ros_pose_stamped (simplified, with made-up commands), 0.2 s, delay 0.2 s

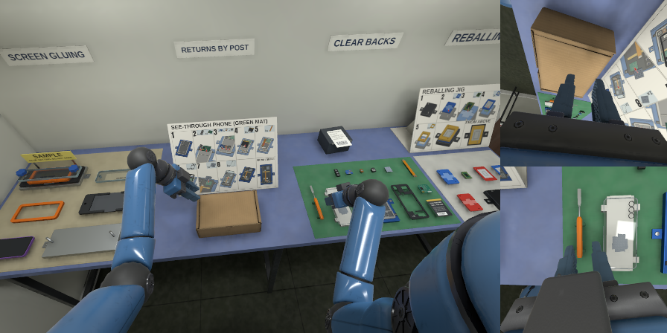R 483 -427 119, 50 0 -87, 0 -100 0, 26. L 619 38 150, -2 -50 -87, 100 -4 0, 28. Base. Camera 104 -17 830, 64 -18 -75, -27 -96 0
right_pose: {position: {x: 0.4831, y: -0.4275, z: 0.1189}, orientation: {x: 0.966, y: 0.001, z: 0.258, w: 0.001}}
right_gripper: {position: 0.0260}
left_pose: {position: {x: 0.6193, y: 0.0380, z: 0.1502}, orientation: {x: 0.698, y: 0.667, z: -0.187, w: 0.181}}
left_gripper: {position: 0.0280}
base: {forward: 0.0000, left: 0.0000, turn_left: 0.000}

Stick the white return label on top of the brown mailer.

right_pose: {position: {x: 0.4840, y: -0.4300, z: 0.1171}, orientation: {x: 0.966, y: 0.001, z: 0.257, w: -0.001}}
left_pose: {position: {x: 0.6202, y: 0.0352, z: 0.1496}, orientation: {x: 0.699, y: 0.667, z: -0.186, w: 0.180}}
base: {forward: 0.0164, left: -0.0767, turn_left: 0.203}
